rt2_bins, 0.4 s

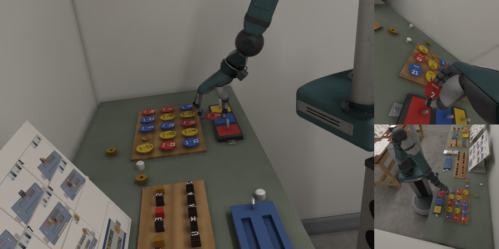R 324 343 74, 0 0 -100, 64 77 1, 43, tips 15 17 124, 21 75 125, 4 75 125. Base. Camera -568 743 508, 85 -30 -42, -38 -92 -11

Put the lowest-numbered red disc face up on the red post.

0 117 104 121 128 128 124 179 128 128 128 128 128 128 128 128 128 128 128 128
